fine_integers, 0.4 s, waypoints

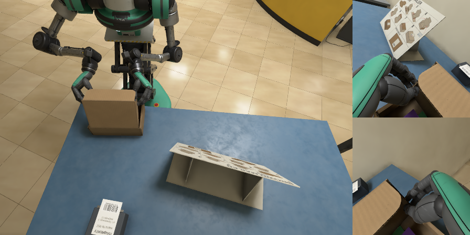R 548 -108 938, 74 43 -52, 51 -86 1, 1, tips 16 38 124, 21 55 126, 4 52 126, -12 45 121, -28 49 109. L 544 112 938, 79 -32 -52, -37 -93 0, 0, tips 16 -38 124, 20 -54 126, 5 -51 125, -12 -44 120, -28 -49 110. Base. Camera 1045 259 1631, -52 4 -85, 0 100 4
54779,-10775,93787,-24502,-6821,-13789,73,1554,3812,12369,2127,5540,12642,428,5231,12601,-1235,4532,12062,-2774,4870,10926,54388,11217,93766,25411,-4934,14300,0,1584,-3791,12399,2039,-5382,12574,454,-5119,12514,-1205,-4431,12047,-2800,-4925,10963,0,0,0

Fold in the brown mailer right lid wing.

53357,-10788,90502,-23722,-8148,-13066,0,1467,5582,11679,2038,4055,11950,424,4605,12240,-1235,4430,12062,-2751,4938,10921,52927,11209,90575,26388,-2962,14612,39,1453,-5661,11616,1976,-4100,12072,410,-4664,12258,-1208,-4468,12053,-2795,-4921,10963,4,-2,2
